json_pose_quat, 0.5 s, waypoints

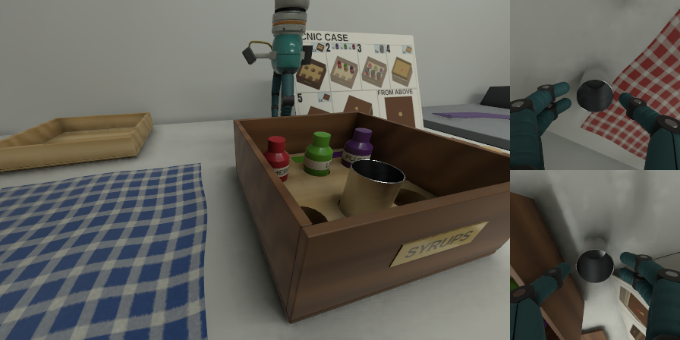R 599 -60 886, 0 0 -100, 100 0 0, 64, tips 0 -41 146, 12 40 147, -12 40 146. L 445 661 888, 0 1 -100, -71 -70 -1, 63, tips 0 40 145, 12 -41 147, -12 -39 146. Base. Head 0 30. Camera 193 0 988, 87 0 -50, 0 -100 0
{"right": {"position": [0.599, -0.060, 0.886], "rotation": [0.000, 0.708, 0.707, 0.002], "gripper": 0.064, "thumb": [0.000, -0.041, 0.146], "index": [0.012, 0.040, 0.147], "middle": [-0.012, 0.040, 0.146]}, "left": {"position": [0.445, 0.661, 0.888], "rotation": [0.005, -0.922, 0.387, 0.004], "gripper": 0.063, "thumb": [0.000, 0.040, 0.145], "index": [0.012, -0.041, 0.147], "middle": [-0.012, -0.039, 0.146]}, "base": [0.000, 0.000, 0.000], "head": [0.000, 0.523]}

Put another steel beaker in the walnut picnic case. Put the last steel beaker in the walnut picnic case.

{"right": {"position": [0.599, -0.060, 0.870], "rotation": [0.001, 0.708, 0.706, 0.003], "gripper": 0.046, "thumb": [0.000, -0.031, 0.146], "index": [0.012, 0.031, 0.147], "middle": [-0.012, 0.030, 0.146]}, "left": {"position": [0.445, 0.661, 0.870], "rotation": [0.005, -0.922, 0.387, 0.003], "gripper": 0.045, "thumb": [0.000, 0.031, 0.145], "index": [0.012, -0.031, 0.147], "middle": [-0.012, -0.030, 0.146]}}
